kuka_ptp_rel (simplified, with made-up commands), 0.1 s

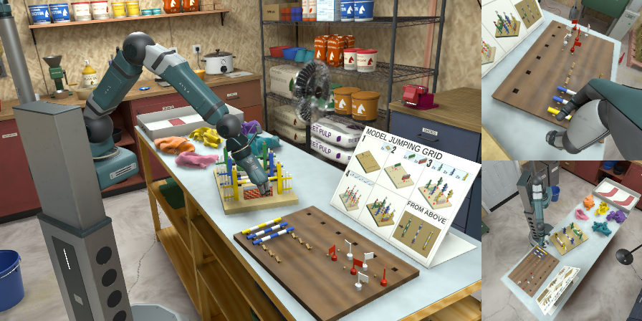R joints 75 36 101 20 57, 243 -558 128, 49 11 -86, -48 -79 -38, 10, tips 15 29 124, 15 65 125, 7 43 74. Torso joints 703. Base. Camera -702 -1179 684, 74 55 -37, 57 -82 -7

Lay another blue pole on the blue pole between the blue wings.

PTP_REL {A1 2.04, A2 1.77, A3 -2.87, A4 0.25, A5 -4.40}
GRIP(10.6)
